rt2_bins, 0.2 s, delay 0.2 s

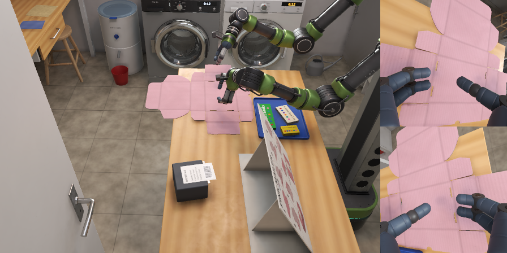R 721 -87 105, 42 27 -87, -5 -95 -32, 40, tips 0 -29 129, 12 28 130, -12 28 130. L 714 153 105, 44 -24 -86, 12 -94 32, 40, tips 0 29 129, 12 -28 130, -12 -28 131. Base. Camera 794 1318 1025, 3 -72 -69, -100 -4 0

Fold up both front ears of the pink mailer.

0 105 114 119 115 144 106 175 128 128 128 128 128 128 128 128 128 104 141 119 140 146 150 173 128 128 128 128 128 128 128 128 128 128 128 128
